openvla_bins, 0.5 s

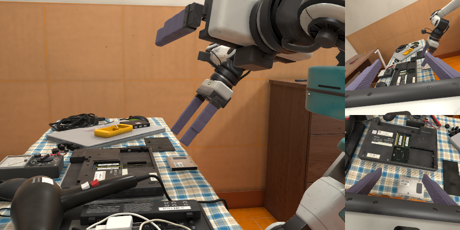R 22 51 862, -61 79 1, -18 -16 97, 118. L 48 -104 511, -37 -4 93, 91 17 37, 128. Camera 293, 0 -99 -17

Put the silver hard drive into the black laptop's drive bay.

140 145 162 130 134 125 236 128 128 128 128 128 128 255
